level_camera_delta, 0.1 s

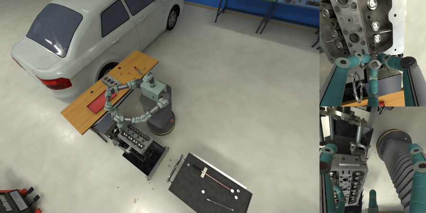R -655 1482 743, 14 99 5, 75 -14 65, 142, tips 0 -82 146, 71 41 147, -71 41 147. L -593 1530 578, -9 98 -15, -24 -17 -96, 16, tips 0 19 145, 13 -6 144, -13 -6 144. Base. Camera 2515, -7 87 49, 100 9 0

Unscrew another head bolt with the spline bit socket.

R500500500t500500500i499500500 L499503500500499500505t500466476i478523480m523525477 B500500500
